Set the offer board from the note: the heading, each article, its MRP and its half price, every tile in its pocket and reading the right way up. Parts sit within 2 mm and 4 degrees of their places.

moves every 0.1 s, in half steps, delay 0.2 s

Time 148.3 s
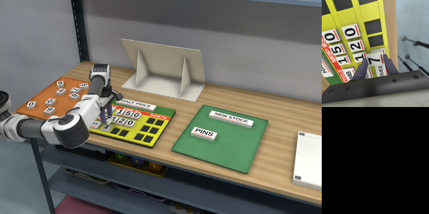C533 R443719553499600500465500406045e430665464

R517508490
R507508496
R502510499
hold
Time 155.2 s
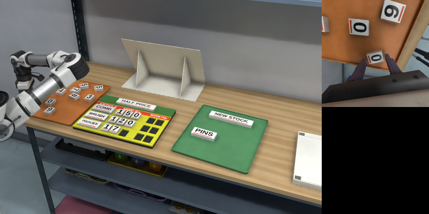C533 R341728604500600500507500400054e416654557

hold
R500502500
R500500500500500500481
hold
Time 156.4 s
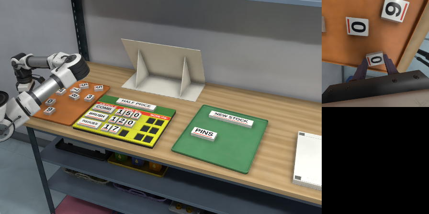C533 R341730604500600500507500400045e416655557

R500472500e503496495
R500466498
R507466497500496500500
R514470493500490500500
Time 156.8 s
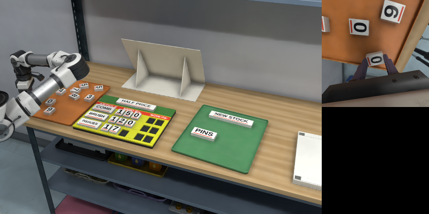C533 R341726604500600500507500400045e416654557

R526476487500484500500
R535484481500478500500
R546490478500470500500
R553494473500466500500
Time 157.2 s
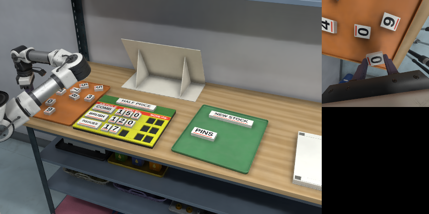C533 R345719602500600500516500401045e418653553

R556498472500464500500
R556500472500464498500
R556500472500464498500
R558500472498464500500
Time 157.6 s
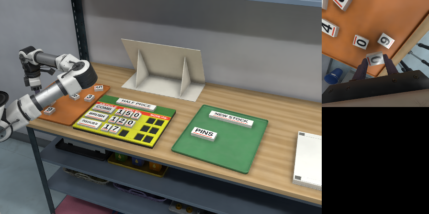C533 R356718596500600500541501409045e426655542

R558500472498464500500
R556502472500464498500
R556502472500464498500
R556500472500464500500e521530443
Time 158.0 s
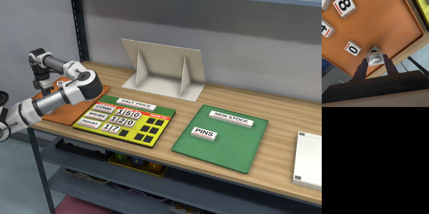C533 R369718590500600500564500423045e433660530

R556500472500464500500e520532441
R556500472500464500500e513526444
R558500472499464498500e511522443
R556500472499464498500e508522446
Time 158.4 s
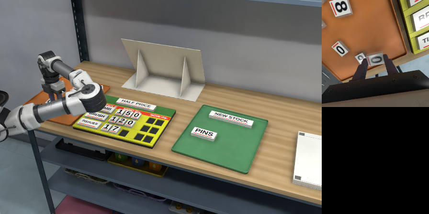C533 R381719584500600500583501444045e438666516

R556500472500464500500
R556500472500464500500
R558500472500464498500
R556500472500462498500e498504440
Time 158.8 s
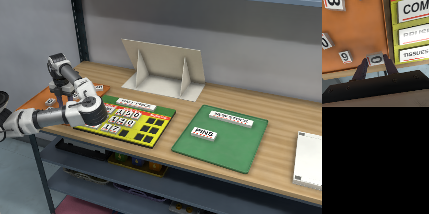C533 R393718578499600500595501469045e440671503

R556500472498462500500e493486441
R556500472498464500500e492492445
R556500472500464500500e493512451
R556500472500464498500e493514451
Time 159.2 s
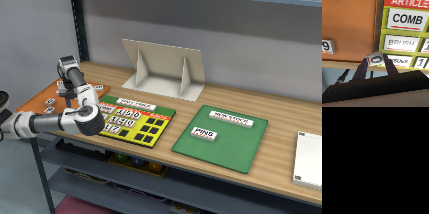C533 R405718572500600500600500496045e440672491

R556500472500464498500e487488452
R556500472500464500500e486486456
R556498472498464500500e489500458
R558500472499464498500
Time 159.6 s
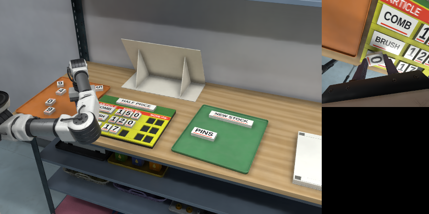C533 R418719566500600500597500524045e438673480

R558500472500464498500e489508467
R556500472500464500500e484484461
R556500470500464500500e485484468
R556498472500462500500
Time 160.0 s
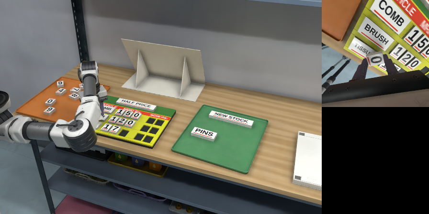C533 R430718559500600500587500549045e435674471

R556500472500462500500
R556500472499464498500
R556500472499464498500
R554500471500464500500e490494481
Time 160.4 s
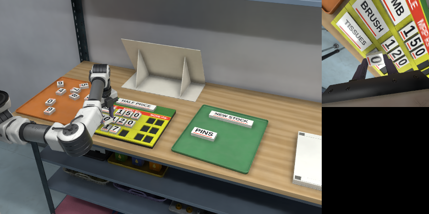C533 R442719553499600500570500572045e433674465

R551504473500466500500e488478483
R547506476500470498500e492486490
R537508482500476498500
R528512486500482500500
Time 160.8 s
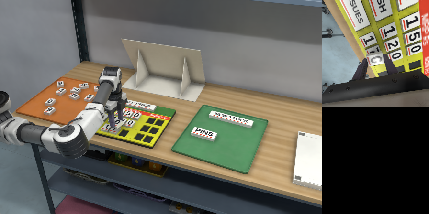C533 R454719547500600500549500587045e431672461

R518512492500488500500
R511508496
R505506497498498500500
R500508498
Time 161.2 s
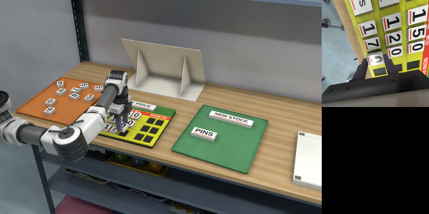C533 R459721545500600500538500593045e430674460

R500506500
hold
hold
hold
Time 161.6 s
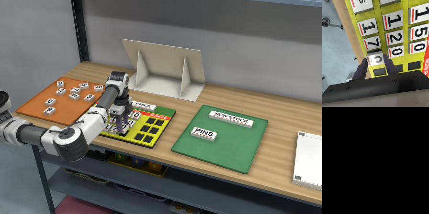C533 R460723544500600499537501593045e430674460

hold
R500510502502498500500
R500516502502496500500
R500516500
R500514500
R500512500
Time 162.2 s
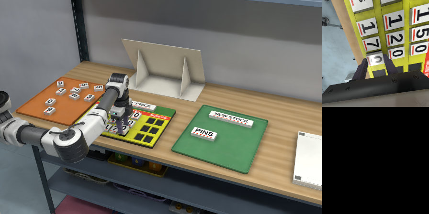C533 R460725545500600500536500593045e430676460

R500510500
R500508500
R500508500
hold
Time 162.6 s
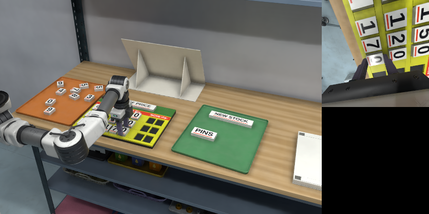C533 R460727545500600500536500593045e430677460

hold
R500502500500500500514
R500502500500500500509
hold
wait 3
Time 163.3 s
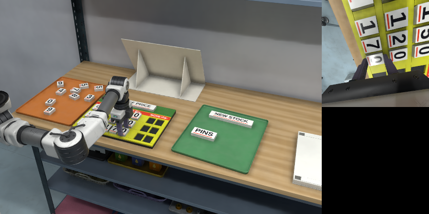C533 R460728545500600500536500593045e430677460

hold
hold
R500492500
R500484500
R500476500
